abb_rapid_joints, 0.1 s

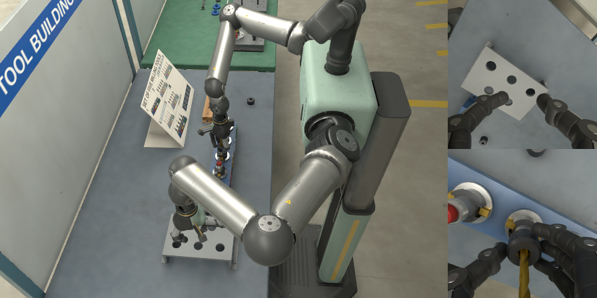R joints 95 33 -124 117 -59 -10 -131, 420 -160 145, 1 1 -100, 50 -86 -1, 34, tips 0 -25 145, 23 19 146, 0 27 147, -23 19 146. L joints 121 63 -122 118 -80 9 -7, 452 351 315, 1 0 -100, 85 52 1, 32, tips 0 26 145, 23 -103 129, 0 -24 146, -23 -102 129. Torso joints 895. Base. Camera 259 891 1346, 9 -65 -75, -99 -9 -5
T_ROB_R: MoveAbsJ [95.4,33.0,-124.3,116.6,-58.8,-9.8,-130.7], vmax, fine, tool0;
T_ROB_R: g_MoveTo 34.1;
T_ROB_R: Set_thumb [0.0,-24.8,145.2];
T_ROB_R: Set_index [23.0,19.2,146.0];
T_ROB_R: Set_middle [0.0,26.9,147.3];
T_ROB_R: Set_ring [-23.0,18.8,146.1];
T_ROB_L: MoveAbsJ [120.7,63.4,-121.8,117.8,-79.9,9.4,-7.0], vmax, fine, tool0;
T_ROB_L: g_MoveTo 31.8;
T_ROB_L: Set_thumb [0.0,25.9,145.0];
T_ROB_L: Set_index [23.0,-102.9,128.7];
T_ROB_L: Set_middle [0.0,-23.6,146.4];
T_ROB_L: Set_ring [-23.0,-102.2,129.4];
Set_torso [895.3];
Set_base [0.0,0.0,0.0];

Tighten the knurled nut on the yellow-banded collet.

T_ROB_R: MoveAbsJ [93.1,34.0,-121.3,115.9,-61.5,-10.2,-108.7], vmax, fine, tool0;
T_ROB_R: g_MoveTo 16.6;
T_ROB_R: Set_thumb [0.0,-1.7,135.1];
T_ROB_R: Set_index [23.0,10.9,143.0];
T_ROB_R: Set_middle [0.0,9.2,142.3];
T_ROB_R: Set_ring [-23.0,10.5,143.1];
T_ROB_L: g_MoveTo 32.3;
T_ROB_L: Set_thumb [0.0,25.8,145.0];
T_ROB_L: Set_index [23.0,-103.3,128.2];
T_ROB_L: Set_middle [0.0,-23.7,146.4];
Set_base [0.0,0.2,0.0];
